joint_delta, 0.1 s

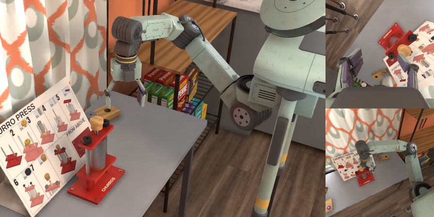R joints 20 121 -68 95 -56 107 134, 576 264 323, 0 0 -100, 74 67 0, 90. Torso joints 574. Base. Camera -10 1414 1147, 31 -78 -55, -91 -41 7

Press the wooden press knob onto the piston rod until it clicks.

done
